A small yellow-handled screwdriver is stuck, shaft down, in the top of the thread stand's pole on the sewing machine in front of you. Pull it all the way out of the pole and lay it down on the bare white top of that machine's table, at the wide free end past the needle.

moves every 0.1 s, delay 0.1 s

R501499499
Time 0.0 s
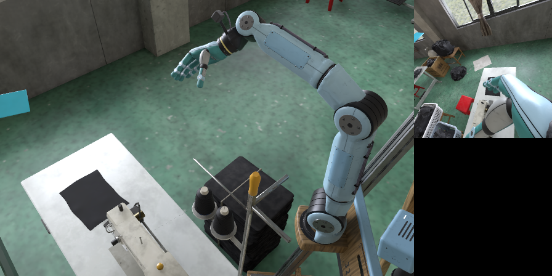C548 R484667458451557435436526572096t515488623i521606624m504606625r487607622l472604602e595657408

hold
Ri501500500r500489501l500498501
Ri502500500m501500500r500458494l502476507
Ri502500500m502500500r502437467l506446496
Rm502500500r503450448l507439468
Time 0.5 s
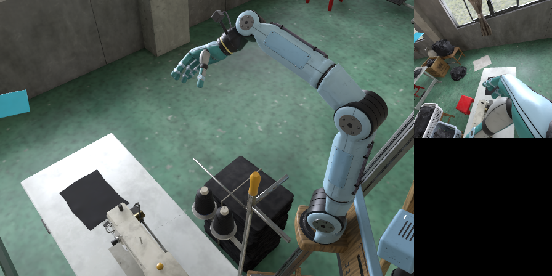C548 R484667458451557434436527572096t515488623i522605624m504606625r487590622l472597606e595657408

Rr502477457l505462455
Rl501489465
Rl500500486
Ri500498501r500501495l500501494
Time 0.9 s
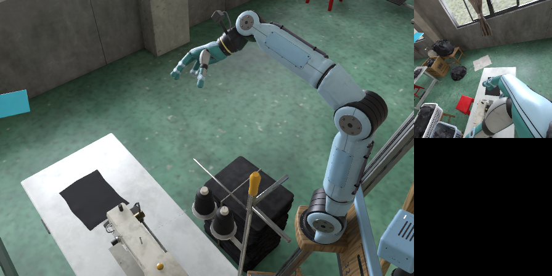C548 R484667458451557435436527572096t515488623i523606624m506606625r490539571l478538564e595657408

R502500495500496501500t500504501i500493501m500496500
R504501489499491501500t500507501i500490501m500493500
R507502480498483502500t500509501i501489500m500490500
R510504471496476503500t500510501i501490500m500489500
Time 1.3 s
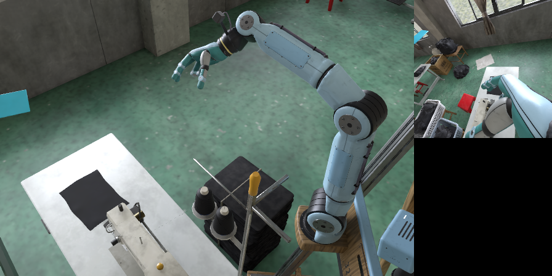C548 R485667456455556431431526567090t515493624i523596626m506601625r490540566l478539560e595657408

R513505464496471505500t500510500i500496500m500489500
R515506459495469506500t500509500i500495500m500495500
R517506454495469507500t500504500m500495500
R519507450496469507500t499500500i500501500m500499500
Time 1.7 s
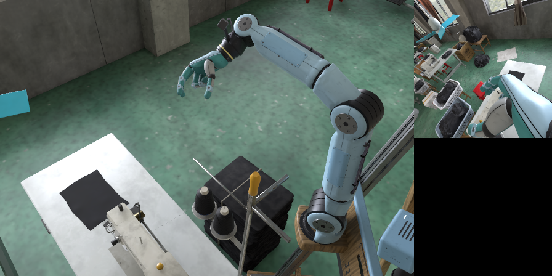C548 R490669443477551417411524539069t515505624i524588625m506590625r490540566l478539560e593657409

R522507446496469508500t500507500i500498500m500495500r500500499l501500499
R524507444497470508500t500501500i500499500m500499500r500500499
R525508443497470508500t500503500i500498500m500498500
R526507442497470508500t500499500r500500501
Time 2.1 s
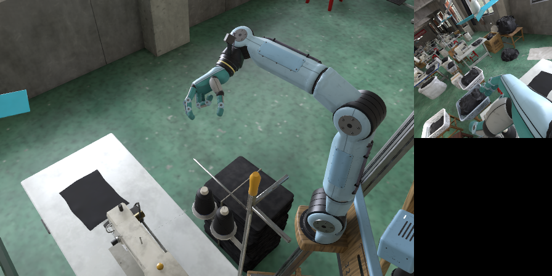C548 R499672424504546412401517504064t515508625i524587625m506587625r490540566l479539559e595657408

R526507445496469508500t500499500
R525506448496469508500
R522505455496471507500
R519504462496474505500m500501500
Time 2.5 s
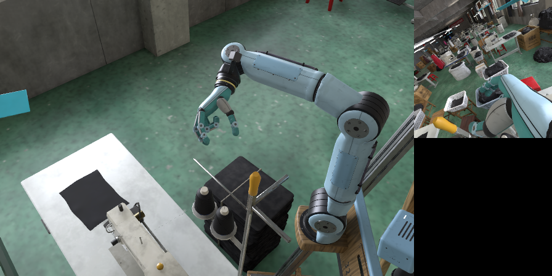C548 R508674405532544416406506468064t515507625i524586626m506586625r490540566l479539559e596657406

R515502471496478504500
R511502478497483502500
R507501486498489501500
R504500493499494501500
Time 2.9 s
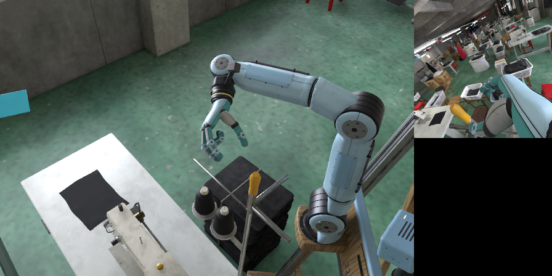C548 R514675396550543425416500445065t515507625i524586626m506587625r490540566l479539559e594657406

hold
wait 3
R501499499
R501499498
hold
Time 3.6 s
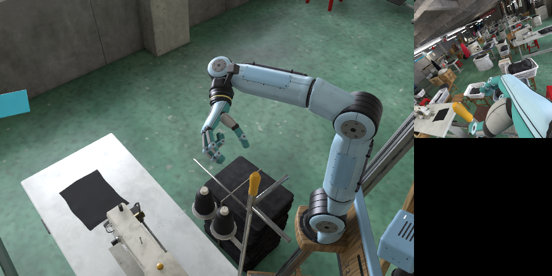C548 R514675395552543426418499442065t515507625i524586626m506587625r490540566l479539559e593657406

hold
hold
R508504490t500501500i500498500m500498500
R515510479501499500500t500505500i500495500m500494500
R522515469501498500500t500508500i500492500m500491500
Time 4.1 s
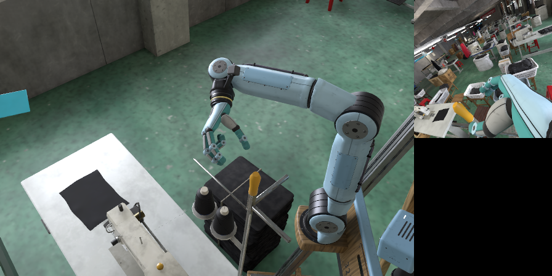C548 R515676393552543426418499442063t515507625i524585626m506586625r490540566l479539559e594657406

R524518465501497500500t500510500i500490500m500490500
R524517467t500502500i500499500m500499500r500500499
R521515471t500506499i500497499m500497499r500500498l500500499
R516511479t500500499i500497500m500497500r500500499l500500501
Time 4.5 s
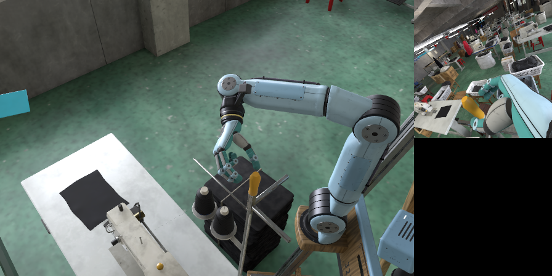C548 R522681383554543428420500440046t515516625i524577626m506577625r490540566l479539559e604657403

R511507486t500504500r500500501l500500501
R506503493t500503500i500499500m500499500r500500501
R503501497500500500500t501510499i500496499m500497499r500501498l500500498
Rt500501500i500499500m500499500r500501500l501500500
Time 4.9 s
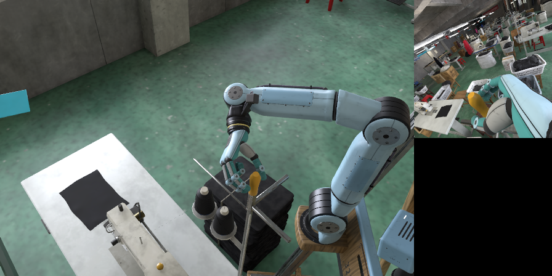C548 R527685377554543428420500440040t515519624i524574625m506574625r490540566l479539560e609657401

Rt500502500i500498500m500498500r500500499l501500500
Rt499498501i500500501m500500501r500499501l500500501
Rt500503500i500497500m500496500
Rt500506500i500494500m500493500r500500501
Rt500510500i500490500m500490500
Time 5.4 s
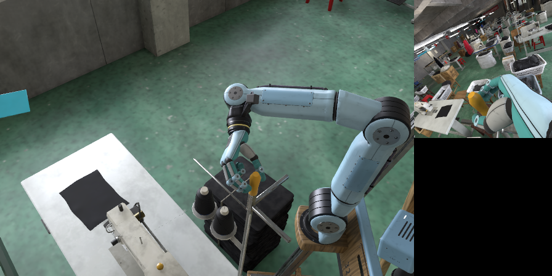C548 R527685377554543428420500440032t515524624i524571625m506571625r490540566l479539560e610657401

Rt500510500i500489500m500490500
Rt500502499i500499499m500499499
Rt501508497i499499498m500498497r500500497l500500498
Rt501514495i499497498m500496497l501500497
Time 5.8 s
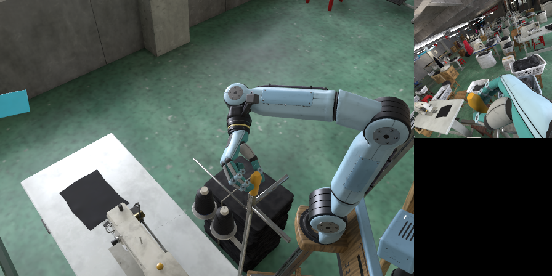C548 R527685377554543428420500440022t515527625i524564626m506565626r490540566l479539560e610657401

Rr500500497
Ri499493499m500493498r500500497l501501497
Rr500500497
Rt501510497i499493498r500500497l501500498
